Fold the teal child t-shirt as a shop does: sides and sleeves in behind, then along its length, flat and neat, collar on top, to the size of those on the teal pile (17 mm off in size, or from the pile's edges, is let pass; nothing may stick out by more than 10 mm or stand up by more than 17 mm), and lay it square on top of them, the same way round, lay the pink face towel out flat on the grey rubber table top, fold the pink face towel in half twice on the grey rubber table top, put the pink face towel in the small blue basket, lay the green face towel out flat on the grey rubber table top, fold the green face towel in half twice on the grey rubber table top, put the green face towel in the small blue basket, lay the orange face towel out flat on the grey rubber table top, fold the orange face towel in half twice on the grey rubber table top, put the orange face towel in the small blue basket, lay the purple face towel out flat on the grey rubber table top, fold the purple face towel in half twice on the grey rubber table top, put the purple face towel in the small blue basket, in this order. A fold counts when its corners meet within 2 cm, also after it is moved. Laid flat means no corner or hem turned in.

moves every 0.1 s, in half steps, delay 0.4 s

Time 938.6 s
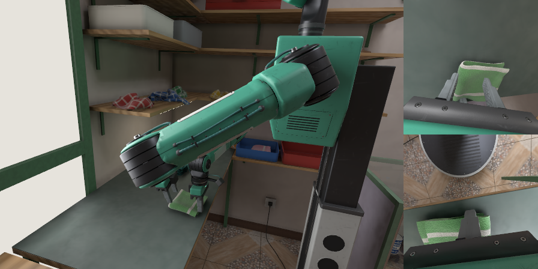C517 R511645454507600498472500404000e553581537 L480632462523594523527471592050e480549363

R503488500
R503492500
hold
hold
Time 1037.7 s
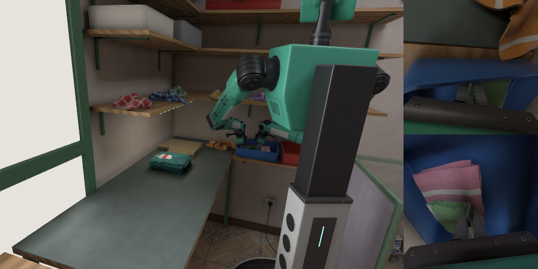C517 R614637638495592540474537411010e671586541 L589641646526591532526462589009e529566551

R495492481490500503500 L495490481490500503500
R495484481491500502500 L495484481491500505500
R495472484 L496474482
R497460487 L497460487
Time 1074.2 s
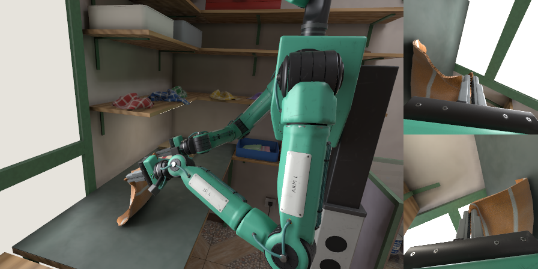C517 R460596488410537523533592480004e563577552 L443596433412537530462408501004e562598358

hold
R516514501499502496500 L515514493498500497500
R528532496498502491500 L529532492497500492500
R542548492497500490500 L544546488497502490500
R554558491496500488500 L556556487496502488500
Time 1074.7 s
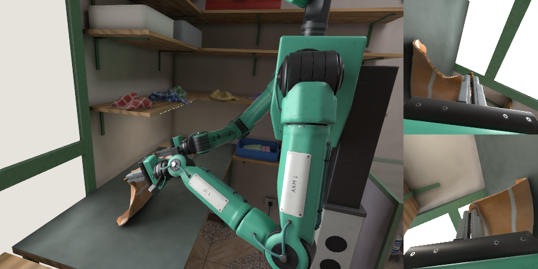C517 R460596488410537523533592480004e563577552 L443596433412537530462408501004e562598358

R559564487497500487500 L559562485495502486500
R560564486497498487500e530514499 L561564483496500488500
R560564486499498488500e530512499 L559564482496500488500
R560564486497500490500e532516495 L559564482497502490500
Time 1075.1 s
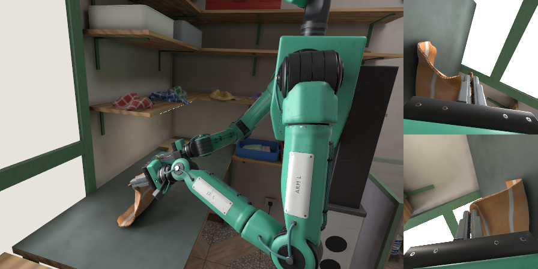C517 R465602487412542522537590479004e566579551 L448602432414541530457410502004e566598356

R559562485497500490500e534516494 L561562480497502490500e553488487
R561560483497500490500e534514494 L562558479497500490500
R562556485499500488500 L564554481495500491500
R560552486499500488500 L562550482495502491500
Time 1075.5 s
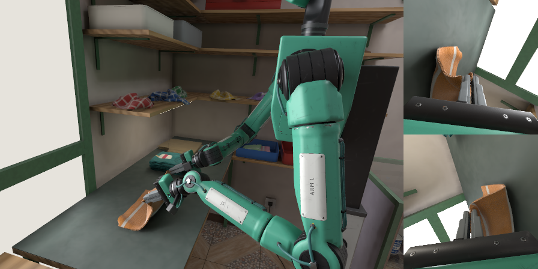C517 R477616483416550520545586477004e573583551 L461616429418550529450414505004e576596352

R560548486497498490500 L559546482496502488500
R559544485497498490500 L558542480497500490500
R555536485498500491500 L555536483498500491500
R550528489499500493500 L549528485497500492500
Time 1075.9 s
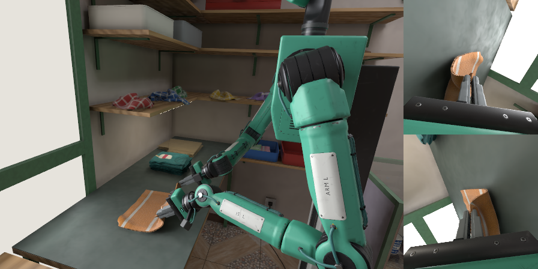C517 R489629479419556518552582475004e581586549 L473629425422556529444418508004e588593349

R539520492e513504500 L539518488
R525512496500500497500 L527510492498500497500
R512506499 L514506495
hold
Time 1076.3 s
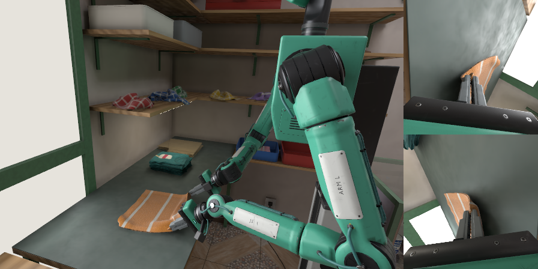C517 R501638476423562516557578474004e587589548 L485638422427562528438422509004e596590346

hold
hold
R508498501499500498511 L506496495500502500510
R511498501499500498513 L508496494501502502513
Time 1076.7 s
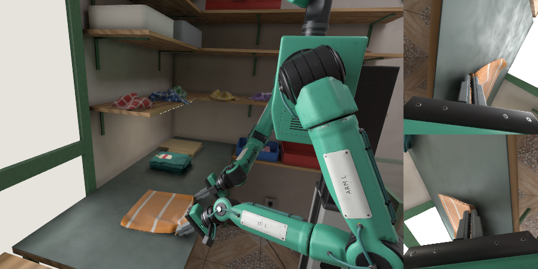C517 R506641475425564516559576474004e589589548 L490641420428564528436424511004e599588345

R520498500 L518496491
R530496497500500500503 L527496489500500500500
R535490496499500498500 L532492485499500496500
R532482495498500494503 L529482485498500494506
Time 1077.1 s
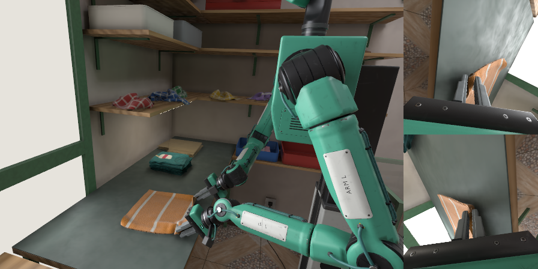C517 R507641475425564516559576474007e590589548 L490641420429564528436424511014e599588344

R526470498497498487500 L521470488496502488500
R516458501495498484504 L511456491495502484503
R493450508493498478500 L490450497494502479500
R473450514493498475500e456480519 L470450503493502475500
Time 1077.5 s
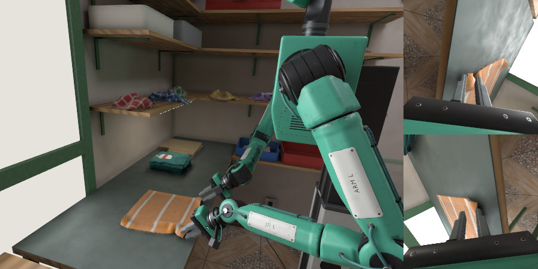C517 R512640474425565515560575473020e593589549 L495640417429565528435424511017e603585342

R467458513494498479500 L465458507493502478500
R470468511496498485500 L468470507496502485500
R485482507497500492500 L484482505499502493500
R498492501499500498500 L498490501500500497503
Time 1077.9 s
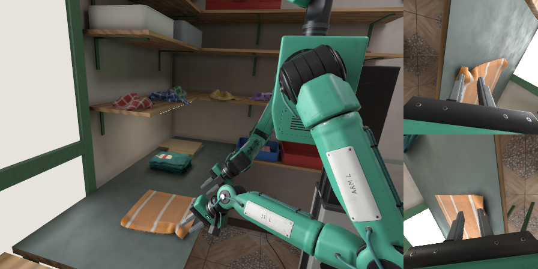C517 R514631475436576511571564471027e592587552 L496631416439575526426435515026e597584335

hold
hold
L500500500
hold
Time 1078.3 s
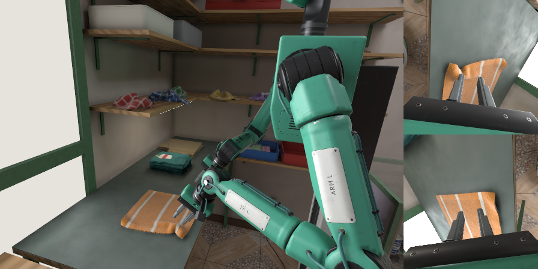C517 R508625477443582508577556470027e585584554 L491625417448581525420443518026e583587334

hold
hold
hold
hold
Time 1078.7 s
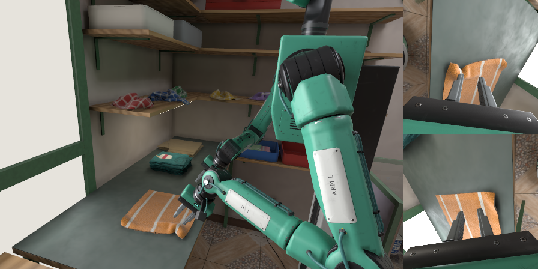C517 R509625477443582508577557471027e585584554 L491625417448582525420443517029e583587334

L500500500
R500500500 L499500498
hold
R500498500
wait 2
R482498506498500494500 L482498506498502494497
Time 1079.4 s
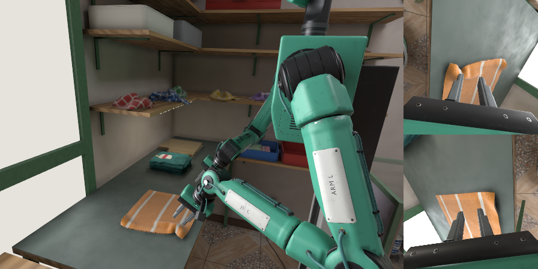C517 R509625477443582508577557471027e585584554 L491625417448581525420443517029e583587334

R460496511496500485503 L457498513495502486494
R437498516494498479500 L434498519494502479500e404530542
R423498522492496476500 L422498523493502475497e389528553
R419498523491496472500 L420498524491502472500e381520559
R419498523491498472500 L423500525491502472500e384510563
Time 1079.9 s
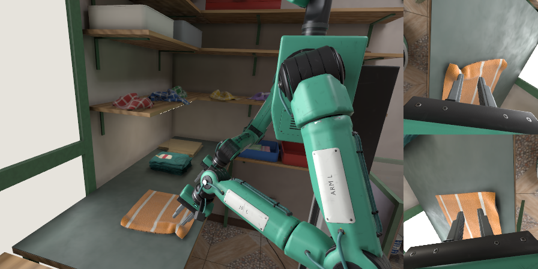C517 R508625477444582508578556471027e583584554 L490625417448582525419444518029e580588335

R418500521492498473500 L421504526493500475500e390504568
R416504522492496476500 L417508527493498478496e396498571
R413508522492496476500 L414516529491496479500e399490576
R413514522492496476503 L416524532491494479500e403484578
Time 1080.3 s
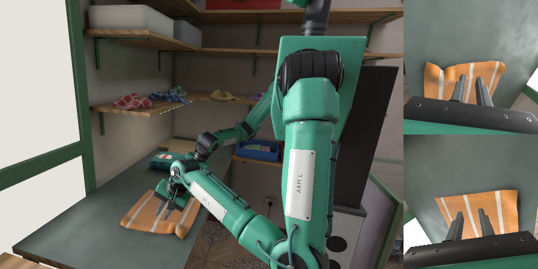C517 R491625482461592502587538470030e570580554 L473625422465592520411461522020e557594346

R418516521493496478500 L429532530491494479500e415480574
R428520518494496476500 L446536522492496481500e431478564
R441520515494498476500 L470540513493498485500
R454522513494498479500 L488544504494498489497
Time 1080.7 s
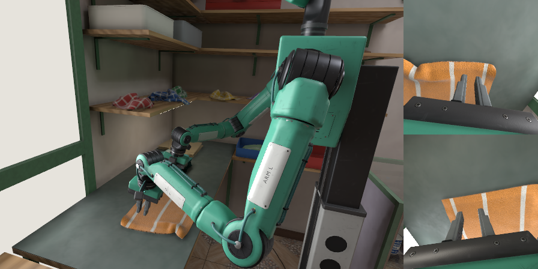C517 R472627487480598496594518471030e555574549 L454628427483597514405480523016e534593361

R471518508496498485500 L497540500495498494500
R484512505498498491500 L503530500496500498500
R495506504499500496500 L503516500
L503504500500500500500
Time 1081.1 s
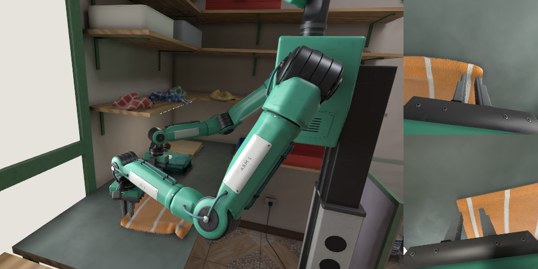C517 R456631490496599491596501473033e539567538 L441635432496600508402494521016e519589374

hold
hold
hold
hold
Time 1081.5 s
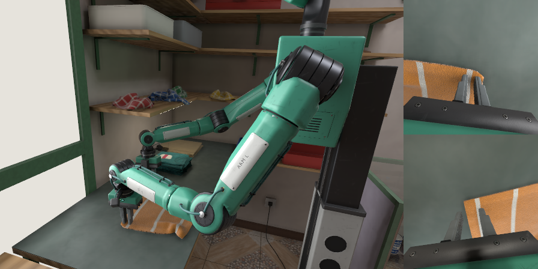C517 R450635492507599488596490474033e532563530 L440643433501600505402500520013e518589377

hold
L503500500
L503502500
L503502500
L503502500
hold
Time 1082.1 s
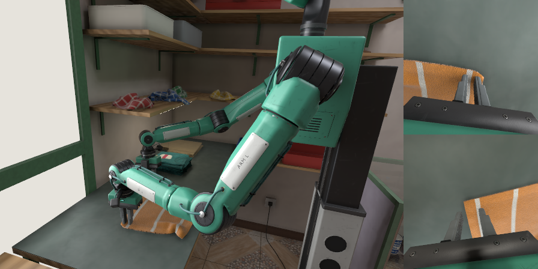C517 R450635492507599488596490474033e532564530 L440643433501600505402500520013e518589377

L502500499
hold
hold
L501498502
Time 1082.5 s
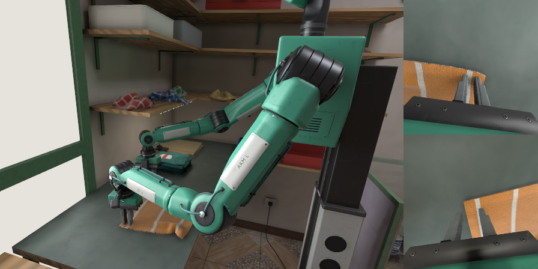C517 R450635492507599488596490474033e532564530 L440644433501600505402500520013e518589377

hold
L501498502
L497500500
L493502501
L492502503
L492502503
L491502502
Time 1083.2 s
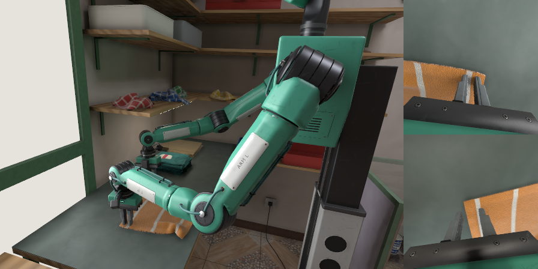C517 R450635492507599488596490474033e532564530 L440645433501600505402500520013e518589377

L491500502
L491500502
L491502502
L491502502
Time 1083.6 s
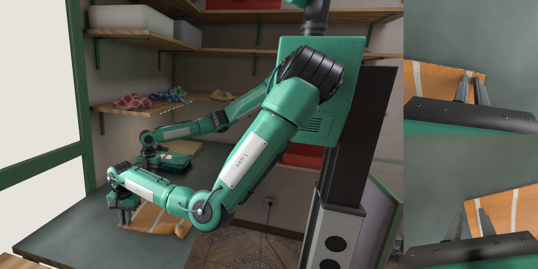C517 R450635492507599488596490474033e532563530 L439645433501600505402500520013e516588378

L491500502
L490500500
L493502501
hold
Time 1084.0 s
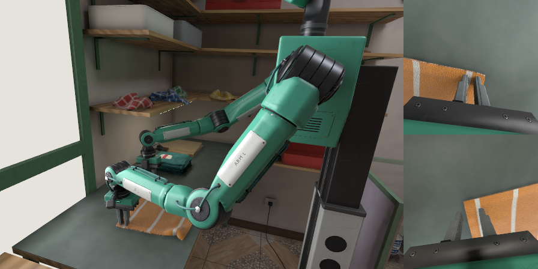C517 R450635492507599488596490474033e532563530 L437645433501600505402500520013e515587379

L500500500
hold
hold
L500496500
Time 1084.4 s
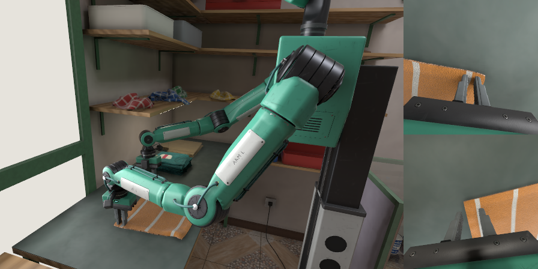C517 R450635492507599488596490474033e532563530 L435645433501600505402500520013e513586380

L500488500500500500511
L497472500501502494500
L496458501504506489511
L491458502505506486500
L491466502503504488500
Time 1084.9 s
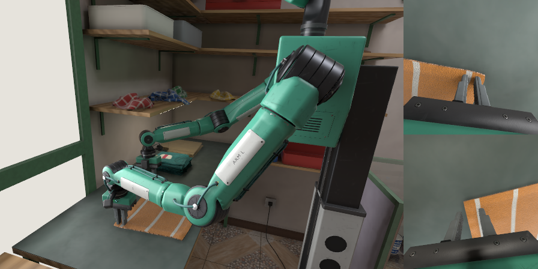C517 R450635492507599488596490474033e532563530 L434645433501600505402500520013e513586380

L494478502
hold
hold
hold
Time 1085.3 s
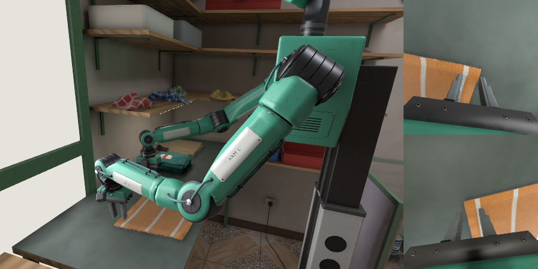C517 R450635492507599488596490474033e532564530 L432637434509599507403508523032e509583381

hold
R502506499 L502506499500502500500
R500514497498500501500 L502512496502504499500
R500522497 L501518494502506499500
R500528497 L499524493500508500500
R502532496 L500528497
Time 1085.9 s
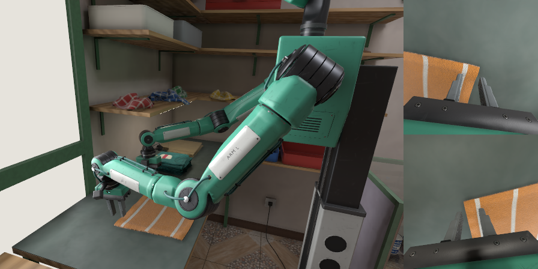C517 R450635492507599488596490474033e533564530 L432636434511599508403509524032e507582382

R503530498 L502528499500502500500
R503524500 L503522500
R503514500 L503514500
R503506500
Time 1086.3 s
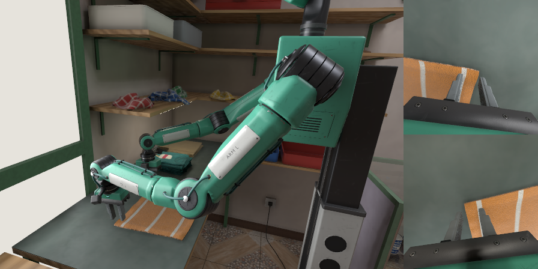C517 R449640491507599487596490474033e532564528 L432640433512599508405510528032e507582382

hold
hold
L503500500
hold
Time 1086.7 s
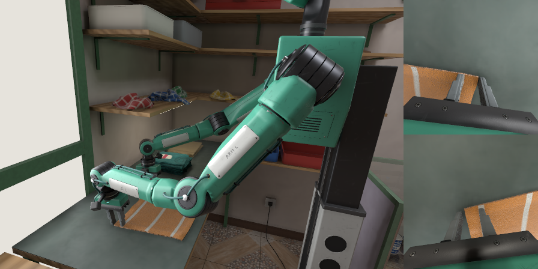C517 R449646491507599487596490474033e532565524 L431645433513599508405510529032e507582383

hold
hold
R503496500
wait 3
R503500500 L503502500
R503502500 L503504500
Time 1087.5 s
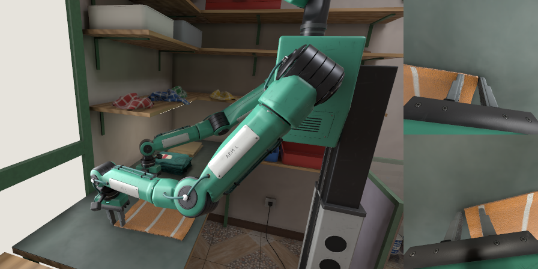C517 R449646491507599487596490474033e532565524 L431645433512599508405510529032e507582383

R503506500
R503508500 L504506499
R504510499
R504508499
L504508502
hold
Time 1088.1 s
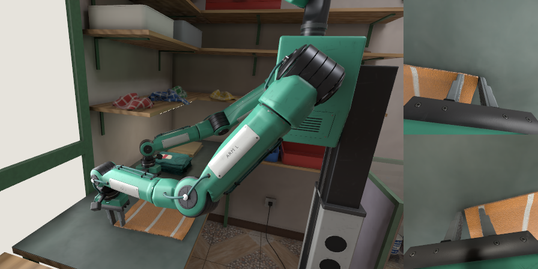C517 R449647491506599487596490474032e532565524 L431645433512599508405509529032e506581383

hold
R504508499499500498494 L506506501500500497493
R507506499498500497500 L507506499499500496500
R510506497498498494494 L510506497498500494495
R513506497498500494500 L513506497497500492500
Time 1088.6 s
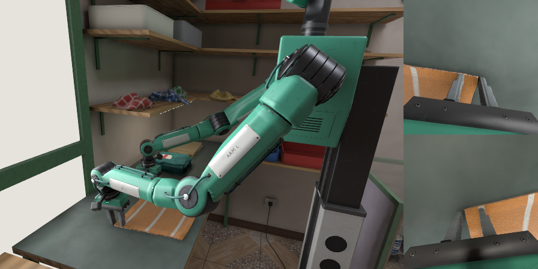C517 R449647491506599488596491474032e532565524 L431645433511599508405509529032e506581383

R515506496497500492493 L515506496498500491493
R518504496497500490500 L518506496497500490500
R518504496496500488493 L518506496496500488493
R516506495495500486500 L518506496496500485500
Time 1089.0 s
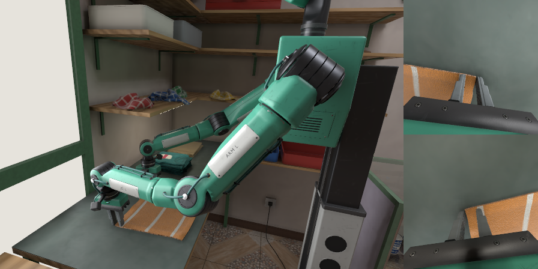C517 R449647491507599487596490475022e531565523 L431645433513599507405510529022e506581383

R515504496496500488496 L516504495497500487496
R518504494498500491500 L516506495497500490500
R516504495499500496497 L515504496498500494497
hold
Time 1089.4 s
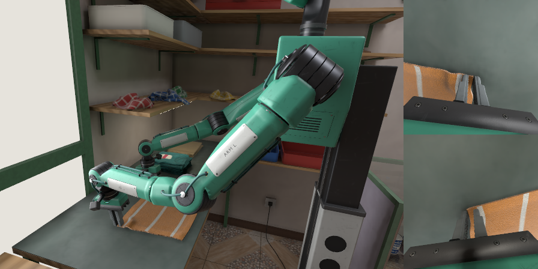C517 R450647491512598485595484475012e530564522 L432645432518598505406516529011e505580385

R512506499
R510506497 L507506499
R510506497499500498497
R510506497500500497504
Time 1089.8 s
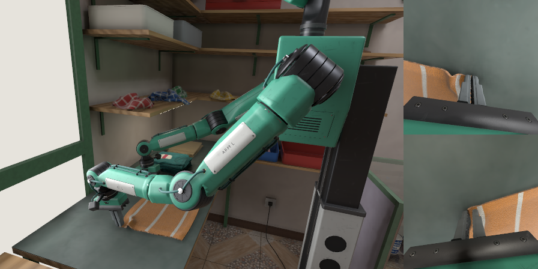C517 R452647490517597484595479475008e529563520 L434645432524597504407522529003e503579386

R509508498500500497504 L507506499499500498504
hold
hold
hold
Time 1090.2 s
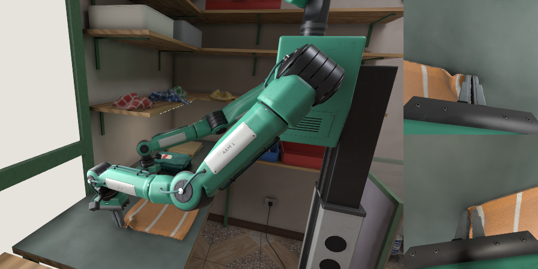C517 R452646490518597484595479475006e529563520 L434645432524597504407522529003e503579386

hold
L507500499503502500510
L507496499502502503500
L501490502503500508500
L501482502505500509512
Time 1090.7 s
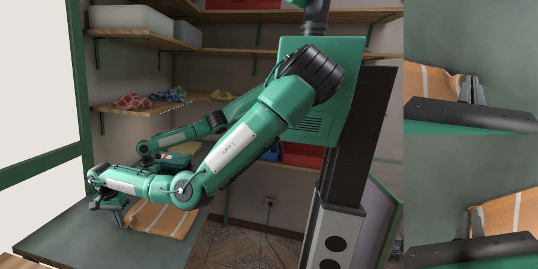C517 R452646490519597484594478475006e528562519 L434645432524597503407522529003e503579386

L502478499503500510500
L500478500503500510505
L501482502503500508500
L501486502502498506500
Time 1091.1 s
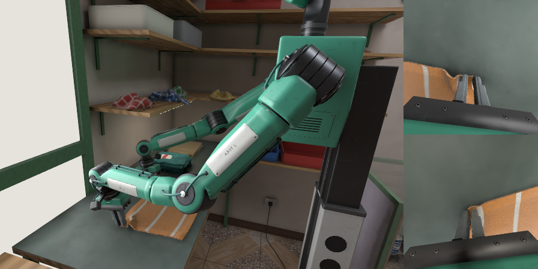C517 R452646490519597484594478475006e528562519 L435644432521598505406519530013e505581384

hold
hold
hold
R506504501500500503510
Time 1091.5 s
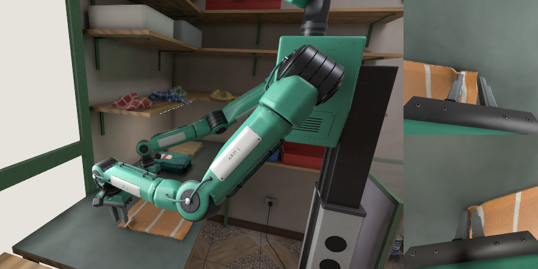C517 R452646490519597484594478475006e528562519 L435640432514599507405512530030e508583380

R504500502502500506514
R503494500502500509500 L503498500
R500486500501500512507
R501480502504502512500
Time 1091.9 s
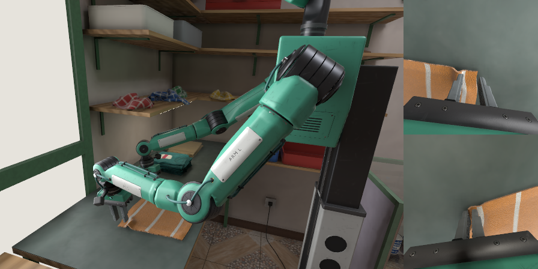C517 R452646490519597484594478475006e528562519 L435640432513599508405510529030e509583380

R503478500504502512503
R506484501502500509500
R506488501501500507500
hold
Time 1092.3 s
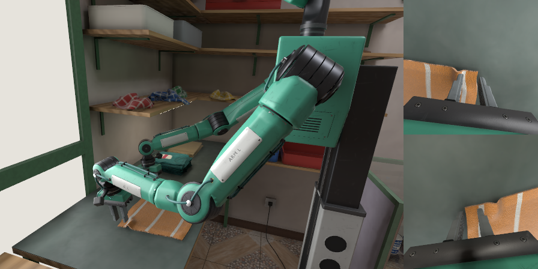C517 R452645490513598485596484475027e532565524 L435640432513599508405510529030e509583379

hold
hold
hold
R503508500501504502500 L503508500500500503500
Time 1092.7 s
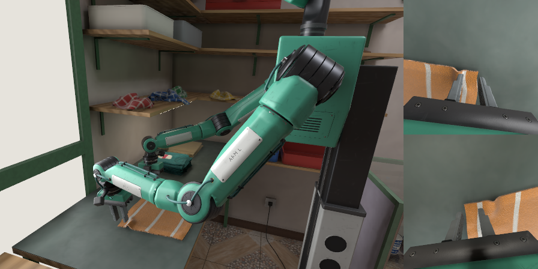C517 R452642490506599487596491474030e535567529 L435640432513599508405510529030e509583379

R503518500501506502500 L504520502501500504500
R503522500501506502500 L506524501501500507500
R501520502502506503500 L503522500501500507500
L503512500
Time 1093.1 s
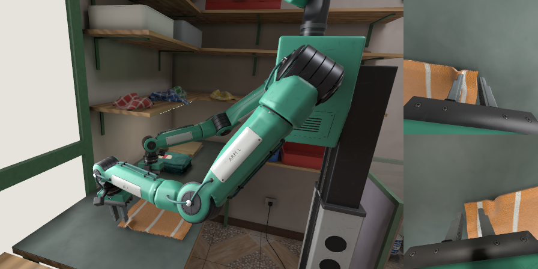C517 R452642490505599487596492474030e535567529 L435640432513599508405510529030e509583379

R503502500
R501500502500502500500
hold
R503498500 L503500500
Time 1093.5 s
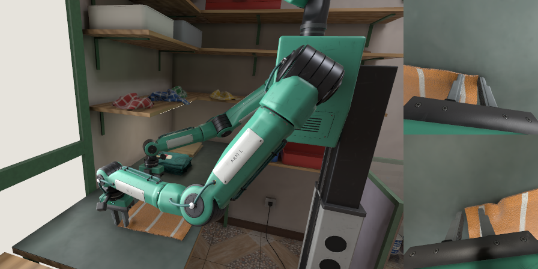C517 R452647490503599489595494469030e536568528 L435645432509599508405506529030e511585379

hold
R503502500 L504502502
R502504499 L504504502
R502506499
L504504502
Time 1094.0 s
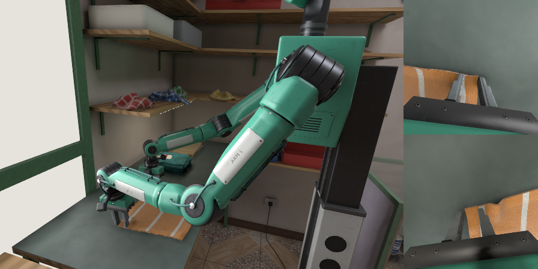C517 R452647490503599489595494468030e536569528 L435645432509599508405506529030e511585379

hold
L504506502
hold
hold
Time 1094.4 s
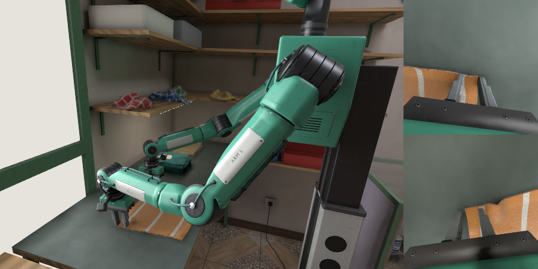C517 R452647490503599489595494468030e536568527 L435645432508599508405506529030e511585379

R504506499498500501494 L506506501499500498493
R506506498497500500500 L507506499
R509504498499500498493 L510504500499500496493
R510504497500500497500 L512506499
R510506497499500496493 L512506499498500494493
R512504496498500494500 L515506496497500492500
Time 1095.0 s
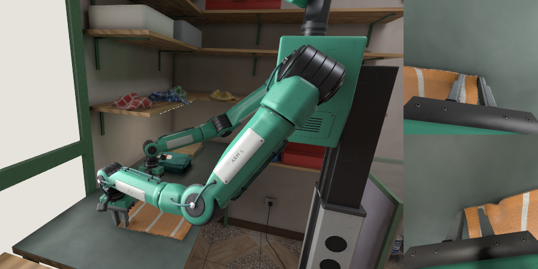C517 R452647490503599489595493468026e536568527 L435646432508599508405506529024e511585379

R513506497495500491494 L513504497497500490496
R515504496496500488500 L515504496497500487500
R515504496496500488496 L513504497496502488497
R513504497496500488500 L512504499496502488500
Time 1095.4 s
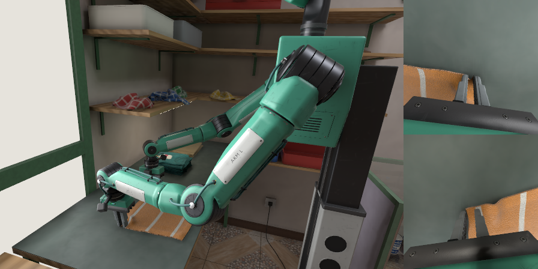C517 R453647490505599488594491468016e536568527 L436646432511599507405508529011e511585379

R512504499495500491497
L509506498499500496500
R508506501500500497497
L509506498499500498504
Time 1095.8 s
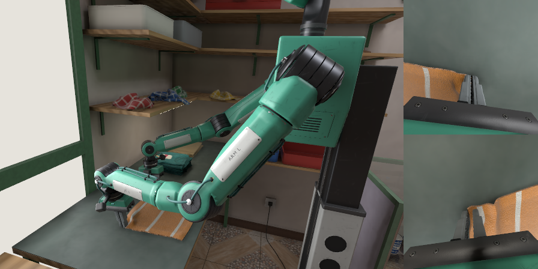C517 R454647489512598485594484469010e534567525 L438645431518598505406516529003e509583381

R507508502500500500500
hold
R505508504500500500497
R505508504502500499504
